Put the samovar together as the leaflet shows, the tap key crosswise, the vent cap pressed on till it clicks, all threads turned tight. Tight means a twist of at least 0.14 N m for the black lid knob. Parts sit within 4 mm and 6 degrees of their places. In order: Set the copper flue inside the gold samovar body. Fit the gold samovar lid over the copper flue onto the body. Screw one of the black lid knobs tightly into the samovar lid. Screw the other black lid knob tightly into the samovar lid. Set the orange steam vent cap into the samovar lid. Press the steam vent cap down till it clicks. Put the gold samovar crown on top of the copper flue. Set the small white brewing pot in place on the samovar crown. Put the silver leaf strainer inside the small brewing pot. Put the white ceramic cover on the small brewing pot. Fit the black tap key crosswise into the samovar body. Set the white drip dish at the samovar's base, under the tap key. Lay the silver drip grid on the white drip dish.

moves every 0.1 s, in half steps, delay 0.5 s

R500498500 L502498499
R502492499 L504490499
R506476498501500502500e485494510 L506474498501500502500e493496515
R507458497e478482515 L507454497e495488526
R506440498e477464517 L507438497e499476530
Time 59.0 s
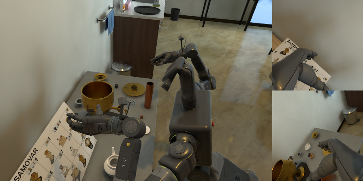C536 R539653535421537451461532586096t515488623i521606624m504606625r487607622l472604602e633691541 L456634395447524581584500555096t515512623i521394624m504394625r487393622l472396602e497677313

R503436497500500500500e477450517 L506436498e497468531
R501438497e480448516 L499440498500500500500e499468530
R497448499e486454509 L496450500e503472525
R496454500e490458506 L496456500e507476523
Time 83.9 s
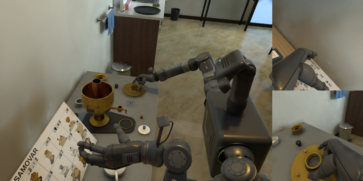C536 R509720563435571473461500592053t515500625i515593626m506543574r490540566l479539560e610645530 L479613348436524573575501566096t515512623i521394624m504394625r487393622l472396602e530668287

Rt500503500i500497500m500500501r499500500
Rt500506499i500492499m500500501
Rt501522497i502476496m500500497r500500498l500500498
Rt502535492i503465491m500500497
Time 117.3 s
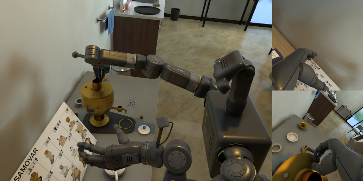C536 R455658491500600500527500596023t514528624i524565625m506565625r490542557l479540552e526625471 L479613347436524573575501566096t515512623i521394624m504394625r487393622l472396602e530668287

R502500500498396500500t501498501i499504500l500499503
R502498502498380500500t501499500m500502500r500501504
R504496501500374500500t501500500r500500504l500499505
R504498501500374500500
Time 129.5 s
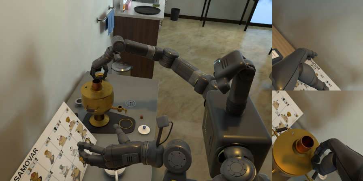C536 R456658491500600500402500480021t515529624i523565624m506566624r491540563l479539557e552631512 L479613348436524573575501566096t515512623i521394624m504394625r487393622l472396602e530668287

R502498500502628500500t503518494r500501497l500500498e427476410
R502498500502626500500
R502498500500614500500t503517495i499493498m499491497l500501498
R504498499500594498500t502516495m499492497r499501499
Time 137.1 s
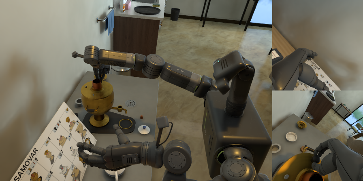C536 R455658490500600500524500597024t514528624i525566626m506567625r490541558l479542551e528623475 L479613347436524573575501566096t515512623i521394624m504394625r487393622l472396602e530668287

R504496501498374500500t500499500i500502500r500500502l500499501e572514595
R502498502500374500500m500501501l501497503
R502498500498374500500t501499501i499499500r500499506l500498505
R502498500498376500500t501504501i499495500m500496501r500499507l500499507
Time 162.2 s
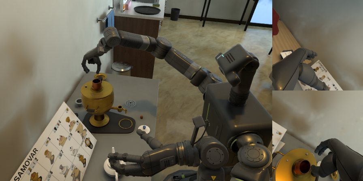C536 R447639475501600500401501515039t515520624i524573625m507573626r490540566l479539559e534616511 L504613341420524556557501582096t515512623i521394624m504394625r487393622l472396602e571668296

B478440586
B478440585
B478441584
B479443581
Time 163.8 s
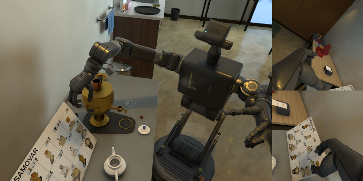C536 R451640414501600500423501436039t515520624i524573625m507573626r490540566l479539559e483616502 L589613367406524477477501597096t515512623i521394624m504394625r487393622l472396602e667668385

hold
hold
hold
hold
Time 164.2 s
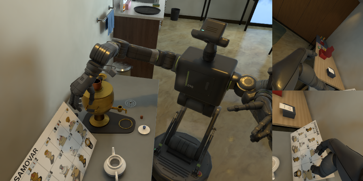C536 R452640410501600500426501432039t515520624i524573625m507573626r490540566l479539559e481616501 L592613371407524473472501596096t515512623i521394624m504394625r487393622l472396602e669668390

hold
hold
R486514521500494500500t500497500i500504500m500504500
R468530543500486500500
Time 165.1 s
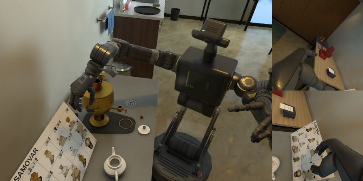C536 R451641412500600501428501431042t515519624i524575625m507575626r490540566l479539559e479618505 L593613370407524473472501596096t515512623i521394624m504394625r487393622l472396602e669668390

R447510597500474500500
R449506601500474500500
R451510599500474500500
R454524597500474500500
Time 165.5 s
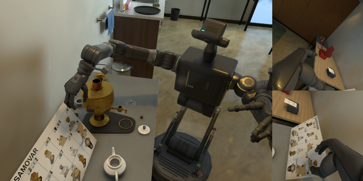C536 R440649426500600501440501420046t515517624i524577625m507577626r490540566l479539559e474625520 L592613370407524473472501596096t515512623i521394624m504394625r487393622l472396602e669668390

R457538592500472500500
R465558583501472502500
R470574572501472502500
R477588561500472500500
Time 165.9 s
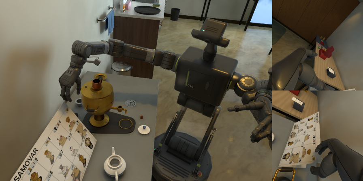C536 R429652445500600500454500411046t515517624i524577625m507577626r490540566l479539559e474630533 L592613370407524473472501596096t515512623i521394624m504394625r487393622l472396602e669668390

R481592553500472500500
R484596548500472500500
R489600544500472500500e500520510
R492602539500470500500
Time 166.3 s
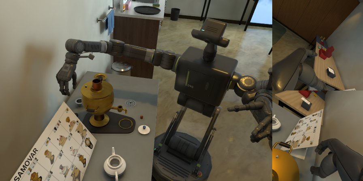C536 R421660461500600500471500404046t515517624i524577625m507577626r490540566l479539559e474635542 L592613370407524473472501596096t515512623i521394624m504394625r487393622l472396602e669668390

R493600536498470501500
R495594532498472501500
R498584527498476501500
R499552516
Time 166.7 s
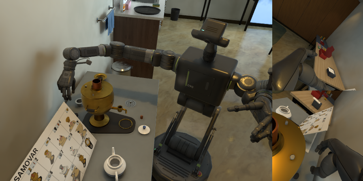C536 R417679471500600500489500401046t515517624i524577625m507577626r490540566l479539559e475641545 L592613370407524473472501596096t515512623i521394624m504394625r487393622l472396602e669668390

R501522507501494502500
hold
hold
hold
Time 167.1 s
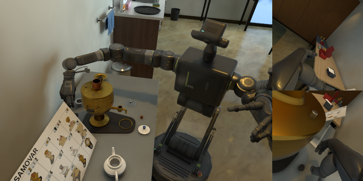C536 R416698478500600500507500400046t515517624i524577625m507577626r490540566l479539559e474646543 L592613370407524473472501596096t515512623i521394624m504394625r487393622l472396602e668668390

hold
R505524506
R509550511
R507568512
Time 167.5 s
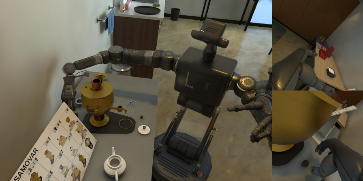C536 R415703479500600500512500401046t515517624i524577625m507577626r490540566l479539559e474647543 L592613370407524473472501596096t515512623i521394624m504394625r487393622l472396602e669668390

R504562505
R503552500
R503542498t500504500i500497500m500497500
R503528500i500498500m500498500
R501520502t501511499i500495500m500495499r500500498l500500499
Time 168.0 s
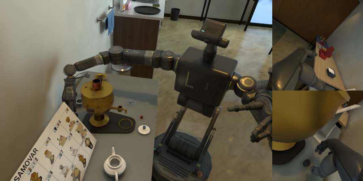C536 R416709481500600500512500401046t515517624i524577625m507577626r490540566l479539559e474649543 L592613370407524473472501596096t515512623i521394624m504394625r487393622l472396602e669668390

R501508502t500501500i500499500m500499500r500501500l500499500
R503502500t501508499i500495499m500495499r500500499l500500499
Rt500497500i500499500m500499500r500500501l500500501
Rt500501500i500497500m500498500
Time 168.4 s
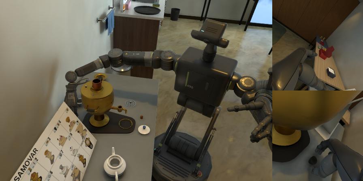C536 R416719481500600500512500401043t515518624i524576625m507576626r490540566l479539559e474653541 L592613370407524473472501596096t515512623i521394624m504394625r487393622l472396602e669668390

Rt499502501i500496501m500496501
Rt500503500i500495500m500496500
Rt500504500i500495500m500495500
Rt500504500i500494500m500494500
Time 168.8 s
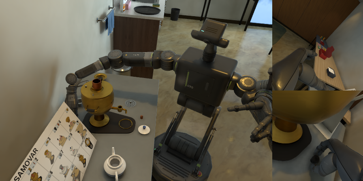C536 R416722481500600500512500401032t516525624i524572625m507572625r490540565l479539559e474654541 L592613370407524473472501596096t515512623i521394624m504394625r487393622l472396602e669668390

Ri500495500
Rt500499500i500499500m500499500
Rt501508498i499497499m500497498r500500499l500500499
Rt502517495i499493498m499494497r500500497l500500497
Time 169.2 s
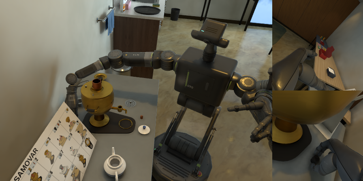C536 R416722481500600500512500401027t515526624i524568626m507568625r490540566l479539560e474654541 L592613370407524473472501596096t515512623i521394624m504394625r487393622l472396602e669668390

Rt502523493i499490497m499491496l501500497
Rt502521493r500500497
Rt501521493i498488496m500489496r500500497l501501498
Rl501500498
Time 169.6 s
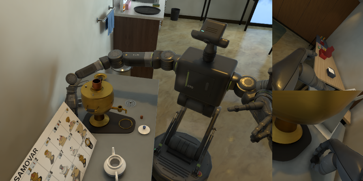C536 R416722481500600500512500401024t515526625i524565626m507565626r490540566l479539560e474653541 L592613370407524473472501596096t515512623i521394624m504394625r487393622l472396602e669668390

R503486500t501520494r500500497l500500498
R501476502t501514496i498492498m500492497r500500497l500500498
R501458502l500500498
R501446502r500501497l500501498e496476505
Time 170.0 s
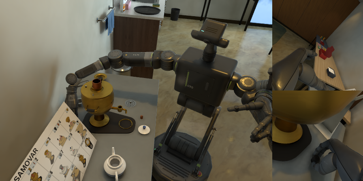C536 R416722481500600500512500401020t516530624i524564626m506565625r490540563l479539557e474654541 L592613370407524473472501596096t515512623i521394624m504394625r487393622l472396602e669668390

R503432500l500501498
R503432500
R503454500
R502476499r499501499l500501499
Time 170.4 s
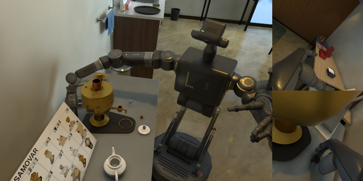C536 R416719481500600500512500401020t515529624i524564626m506565625r490540559l479540554e474652542 L592613370407524473472501596096t515512623i521394624m504394625r487393622l472396602e669668390

hold
R503496500
Rr500502499
R504478499500498500500
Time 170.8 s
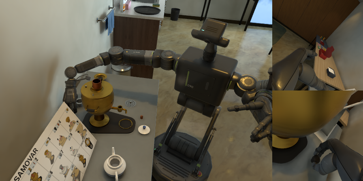C536 R416708481500600500512500401021t515529624i524564626m506565625r491541557l479541552e475648544 L592613370407524473472501596096t515512623i521394624m504394625r487393622l472396602e669668390

R504448495
R505414486500496500500
R507394479500494500500
R512386470500490500500
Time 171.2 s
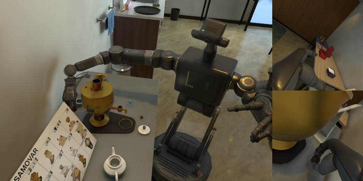C536 R416707481500600500512500401021t515529624i524564626m506565625r490542556l478542551e475648544 L592613370407524473472501596096t515512623i521394624m504394625r487393622l472396602e669668390

R513384462500488500500e492460461
R517386454500488500500
R522392447500486500500
R532400440500484500500
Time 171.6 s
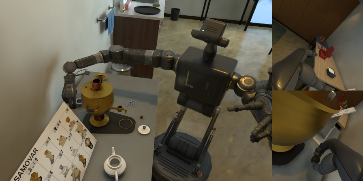C536 R416696479500600500514500401021t515529624i524564626m506565625r490543556l478542551e474644543 L592613370407524473472501596096t515512623i521394624m504394625r487393622l472396602e669668390

R540406434500482500500
R550418431500480500500
R564428430500478500500
R582442439500474500500
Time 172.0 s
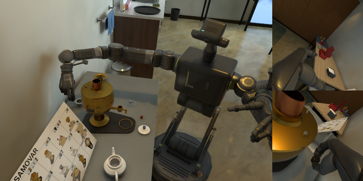C536 R418676472500600500521500402021t515529624i524564626m506565625r490543556l478542551e473637535 L592613370407524473472501596096t515512623i521394624m504394625r487393622l472396602e669668390

R598454454500472500500e502486503
R603468483500472500500
R599480514500474500500t502515496i499491497
R577490537500476500500t502517495i499490497m500490497
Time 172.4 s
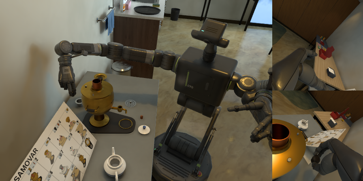C536 R426659459500600500533500406021t515529624i524564626m506565625r490543556l478542551e473631524 L592613370407524473472501596096t515512623i521394624m504394625r487393622l472396602e669668390

R548498549499478498500t502520494i498489496m500489496
R520502542499484498500t502521493
R508502527
Rt502515496i499493498m500493497
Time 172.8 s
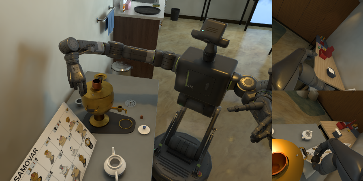C536 R444651452500600500549500413021t515529624i524564626m506565625r490543556l478542551e473630528 L592613370407524473472501596096t515512623i521394624m504394625r487393622l472396602e669668390

R503498500
hold
Rt501515496
hold
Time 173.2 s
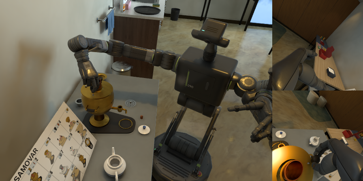C536 R452651459500600500560500420020t515529624i524563625m506565625r490543556l478542551e474632536 L592613370407524473472501596096t515512623i521394624m504394625r487393622l472396602e669668390

R501502502
R498514501
R498522501
R498522501
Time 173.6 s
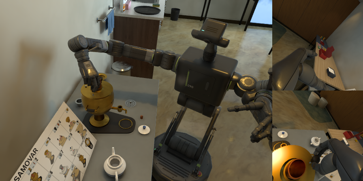C536 R452651460500600500560500420021t515529624i524563625m507565625r490543556l478542551e474632536 L592613370407524473472501596096t515512623i521394624m504394625r487393622l472396602e669668390

R501516502
R501514502
R503510500
R503506500
hold
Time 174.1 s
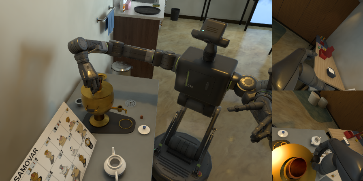C536 R451655460500600500560500420021t515529624i524563625m507565625r490543556l478542551e474633536 L592613370407524473472501596096t515512623i521394624m504394625r487393622l472396602e669668390

hold
hold
hold
R502498503500546500500
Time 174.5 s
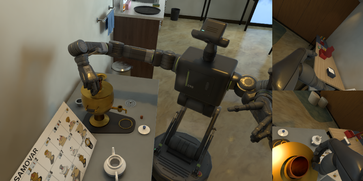C536 R451657460500600500560500420021t515529624i524563625m507565625r490543556l478542551e474634537 L592613370407524473472501596096t515512623i521394624m504394625r487393622l472396602e669668390

R502498503500592500500e513504579
R502498503500620500500t503516495i498492497m499492497
R504498502500624500500t504519494i498490497m499490496
R503498500500622500500t504521493i498489497m499489496
R503498500498620501500
R503498500498620501500
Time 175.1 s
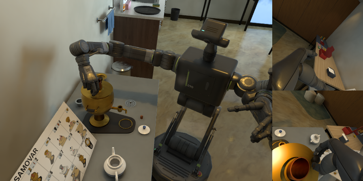C536 R451657460500600500537500407021t514529624i524563625m507565625r490543556l478542551e475635543 L592613370407524473472501596096t515512623i521394624m504394625r487393622l472396602e669668390

R503498500498620501500
R501498502500622500500e485476445
R501498502500624500500
R501498502501626502500e486462407 Le501500502
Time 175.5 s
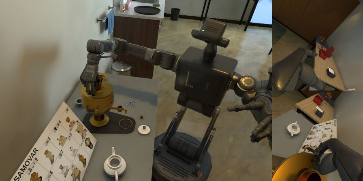C536 R451657460500600501460501408020t515529624i524563625m506565625r490543556l478542551e477636553 L592613370407524473472501596096t515512623i521394624m504394625r487393622l472396602e669668390

R501500502501628502500t502517495i497490497m500491497
R503500500502620499500t501515496i498491497m500492497e499446402 Le500500497
R503500500502604499500t501517495i498490497m500491497e513422419
R502498503502590499500t501514496i498491497m500492497e524408436
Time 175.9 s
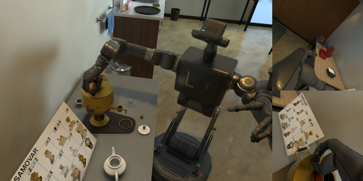C536 R451657460501600500407500463020t516530624i524564626m506565625r490543556l478542551e475633545 L592613370407524473472501596096t515512623i521394624m504394625r487393622l472396602e669668391

R504498505500568500500t501507498i499496499m500496499e524424453
R505498504500540500500t501500500i500501500m499500500
R505498504500486500500t500499500i500501500m500501500e509474515
R502498503500430500500t500499500i500502500m500502500e503492559
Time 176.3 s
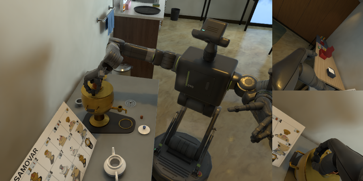C536 R451658459500600500408500538020t515529624i524563625m506565625r490543556l478542551e475623527 L592613370407524473472501596096t515512623i521394624m504394625r487393622l472396602e669668390

R502498503499388498500t500498500i500502500m500502500
R502498503499374498500t500498500i500503500m500504500
R501498502500372500500t499495500i499507500m500504500r500499502l500499501
R500496500498372501500t499496500r500498506l501498505
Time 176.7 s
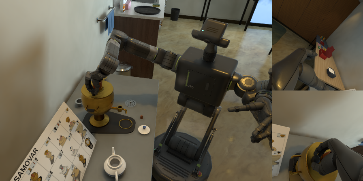C536 R452658459500600500421500562023t516527624i524565626m505566625r490543556l478542551e478613522 L592613370407524473472501596096t515512623i521394624m504394625r487393622l472396602e669668390

R502498499498374501500i500503500r500498505l500499504
R501496502497376500500m501501500r500499507l500499503
R501496502497380500500i500499500r500499505l501498503e510536548
R501496502497384500500r500499504l501498503
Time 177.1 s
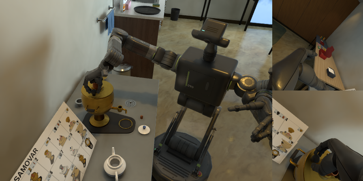C536 R452658460501600501400501491030t516525624i524569626m506570625r490543556l478542551e477619541 L593613371407524473472501596096t515512623i521394624m504394625r487393622l472396602e669668390

R501496502497388500500r500500502
R501498502500390500500r500500501
R500496500500388500500t500502500i500496500m500497500l500501502
R500498500500382500500t499504500i500494500m500495500
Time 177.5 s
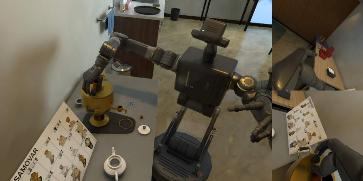C536 R452658460500600501438501422035t515522624i524572626m506571625r490541564l478539556e478629554 L592613370407524473472501596096t515512623i521394624m504394625r487393622l472396602e669668390

R501498502499382498500t500504500i500494500m500495500e485472418
R503496500497416500500t500504500i500496500m500496500
R504494499497458500500i500497499m500498499
Rt501509498i500495498m499495498r500500499l500500498
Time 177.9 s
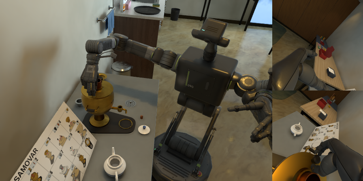C536 R452658460500600501505501400033t515523624i523571626m507571625r490540566l479538558e478629551 L592613370407524473472501596096t515512623i521394624m504394625r487393622l472396602e669668390

Rt501517495i499491497m499492497r500500497l501500497
Rt502521493i499491497m499491496
R500498500501520502500r500500497l501501497
R500498500501562502500t501517495i499492498m500491497r500500497
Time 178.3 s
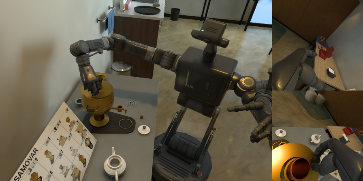C536 R452658460500600500558500419024t515526625i523565626m507566625r490540566l479539560e475626540 L592613370407524473472501596096t515512623i521394624m504394625r487393622l472396602e669668390

R501496502501598502500t501513497i499494499m500493498l500500498
R502496503498614501500r500500497l500500498
R504498502498612501500t502514496i499493498l500500498e516516556
R503498500498612501500t502513496i499494498r500501497l500501498
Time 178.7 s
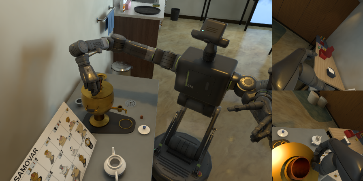C536 R452658460500600500556500417020t515529624i524563625m506565625r490540563l479539557e475626540 L592613370407524473472501596096t515512623i521394624m504394625r487393622l472396602e669668390

R503498500500610500500t502510497i499495498m500494498l500501498
R503498500500614500500t502508498i499496499m500495499r500501498
R503498500500614500500e495470471
R504498502500620500500t501510498i499494499m500493498r499501499l500501499
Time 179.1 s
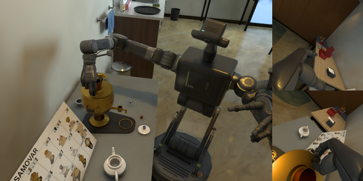C536 R452658460500600500493500400020t515529624i524563625m506566625r490540560l479540554e478630553 L592613371407524473472501596096t515512623i521394624m504394625r487393622l472396602e669668390

R502498503500624500500t501510497e493440429
R502498503502628499500r499501499
R502498503503628500500t501507498i499495498m500495498r500501499e501432393
R502498503503630500500t500505499i499496499
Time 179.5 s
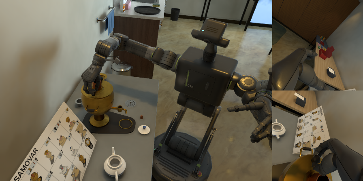C536 R452658459500600500428500430021t515529624i524563625m506566625r490541557l479541552e478628553 L592613370407524473472501596096t515512623i521394624m504394625r487393622l472396602e669668390

R502498503503630500500t500503499i499497499r500501500
R505498504500602500500t500502500i499499500m500498500e508474410
R507498502500556500500t500501500i500499500m500501500r500499500
R505496504500490500500t500500499i500501500m500502500r500499500
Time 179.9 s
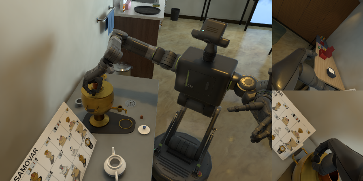C536 R452658459500600499400500504021t516529624i524563625m506566625r490542556l478542551e477617538 L592613370407524473472501596096t515512623i521394624m504394625r487393622l472396602e669668390

R502498503500430500500t500499500i500501500m500502500
R502498503500390500500t500498499i500502499m500503500
R502498503500374500500t500497500i500502499m500504500e494544609
R501496502500372500500t500496500i500506499m500504500r500498502l500499501
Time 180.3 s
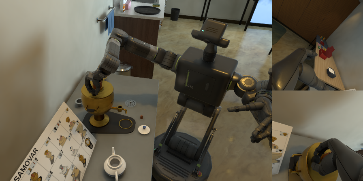C536 R452658459500600500423500564023t516527624i524565626m506566625r490543556l478542551e479611522 L592613370407524473472501596096t515512623i521394624m504394625r487393622l472396602e669668390

R502498499500374500500t499497501i499506500r500499506l501498505
R502498499500374500500i499503500r500499506l500499504
R501498502499374498500l500499503e510552568
R501496502497378500500r500500502l501498503
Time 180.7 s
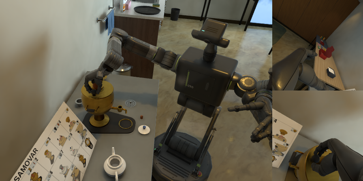C536 R452658460500600500401500511028t516526624i525568625m506569625r490542556l478542551e477616536 L593613370407524473472501596096t515512623i521394624m504394625r487393622l472396602e669668390

R501496502497384500500r500500502l501499503
R500496500497388500500r500500502
R500498500499390498500r500500502
R500498500499390498500t500503500m500498500r500500502l500500502
